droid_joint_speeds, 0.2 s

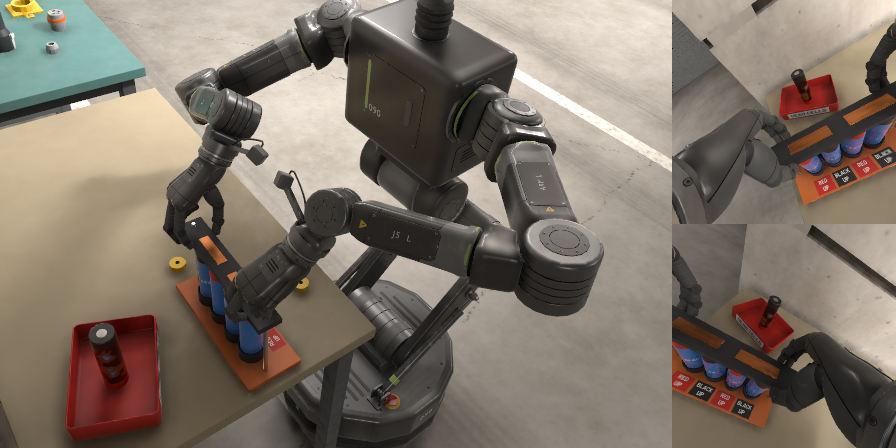R joints 64 23 -58 113 36 -98 72, 487 -31 171, 1 17 -98, 100 -4 0, 39, tips 15 19 124, 23 72 125, 7 73 125, -10 43 56, -22 42 51. L joints 102 52 -102 117 59 -61 78, 493 153 171, 0 -18 -98, -100 3 0, 39, tips 15 -19 124, 24 -73 125, 6 -73 125, -10 -43 56, -22 -42 51. Torso joints 272. Base. Camera 805 651 925, -49 -52 -69, -78 62 9

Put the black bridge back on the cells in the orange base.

[-0.04, 0.01, -0.03, -0.01, -0.04, 0.05, 0.00, 0.75, 0.000, 0.000, 0.000, 0.000, 0.000, 0.000, 0.000, 0.000, 0.000, 0.000, 0.000, 0.000, 0.000, 0.000, 0.000, -0.05, 0.01, -0.01, 0.00, -0.06, 0.03, 0.02, 0.75, 0.000, 0.000, 0.000, 0.000, 0.000, 0.000, 0.000, 0.000, 0.000, 0.000, 0.000, 0.000, 0.000, 0.000, 0.000, 0.000, 0.000, 0.000, 0.00]
